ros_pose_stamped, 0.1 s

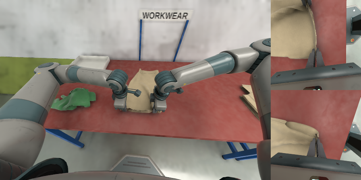R 433 -87 22, 9 1 -100, -100 -1 -9, 6. L 428 101 21, 9 0 -100, -100 -1 -9, 6. Base. Head 5 47. Camera 135 7 520, 68 6 -73, 8 -100 0
right_pose: {position: {x: 0.4328, y: -0.0874, z: 0.0222}, orientation: {x: -0.710, y: 0.703, z: -0.029, w: 0.032}}
right_gripper: {position: 0.0065}
left_pose: {position: {x: 0.4278, y: 0.1007, z: 0.0210}, orientation: {x: -0.709, y: 0.703, z: -0.032, w: 0.029}}
left_gripper: {position: 0.0057}
base: {forward: 0.0000, left: 0.0000, turn_left: 0.000}
head: {pan: 0.085, tilt: 0.819}

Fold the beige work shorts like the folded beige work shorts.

right_pose: {position: {x: 0.4425, y: -0.0883, z: 0.0367}, orientation: {x: -0.710, y: 0.703, z: -0.028, w: 0.031}}
right_gripper: {position: 0.0075}
left_pose: {position: {x: 0.4380, y: 0.1015, z: 0.0355}, orientation: {x: -0.712, y: 0.701, z: -0.029, w: 0.032}}
left_gripper: {position: 0.0071}
base: {forward: 0.0000, left: 0.0000, turn_left: 0.001}
